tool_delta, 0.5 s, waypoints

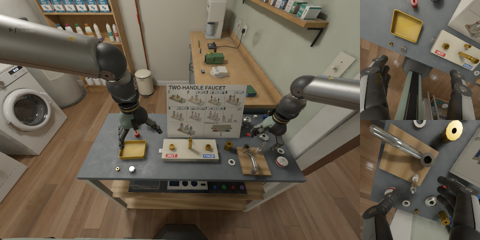R 407 574 390, -1 100 0, -49 -1 87, 79, tips 0 -52 145, 23 45 146, 0 45 146, -23 45 146. L -153 445 323, 1 100 0, 94 -1 33, 126, tips 0 76 145, 23 -74 147, 0 -74 147, -23 -74 147. Base. Head 1 47. Camera 682, 0 74 67, 100 0 0

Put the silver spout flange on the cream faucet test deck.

R411534545499499500491t500507500i500497500m500497500r500497500 L511424557501501480500 B500500500
